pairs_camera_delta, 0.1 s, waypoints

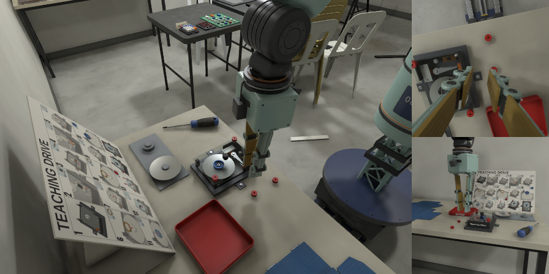R 122 70 637, 2 74 67, 24 65 -72, 31. Base. Camera 1360, -3 -73 -68

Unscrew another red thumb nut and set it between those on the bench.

position x=-13 y=-38 z=+35 rotation rx=+1.2 ry=+26.4 rz=+24.3 | base forward=+0 left=+0 turn_left=+0.0
